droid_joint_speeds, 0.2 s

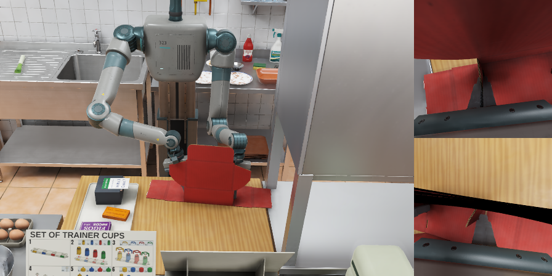R joints 59 15 -96 93 48 -63 93, 551 67 24, 20 25 -95, -9 -96 -28, 0. L joints 11 -4 13 105 0 -98 -20, 570 282 18, 29 -4 -95, -13 -99 0, 3. Torso joints 927. Base. Camera 2089 95 1264, -85 3 -53, 2 100 3

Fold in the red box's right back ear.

[-0.01, -0.32, -0.05, -0.23, -0.41, -0.21, 0.25, 1.00, 0.00, 0.00, 0.00, 0.00, 0.00, 0.00, 0.00, 0.98, 0.000, 0.000, 0.000, 0.00]
